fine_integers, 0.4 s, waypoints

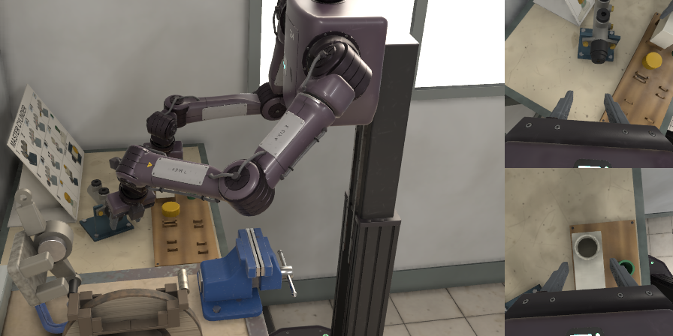R 448 -273 887, 1 -34 -94, -100 -4 0, 74. L 547 28 930, 21 -42 -88, -89 -46 0, 56. Base. Camera 422 1439 1880, -12 -86 -49, -99 13 2
44776,-27284,88734,20777,-19903,3651,7420,54654,2835,93008,24130,-14732,5994,5570,0,0,0

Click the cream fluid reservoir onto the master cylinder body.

44728,-28015,86838,20800,-19931,3619,7420,54643,2843,93015,24126,-14732,6004,5570,2,0,-4
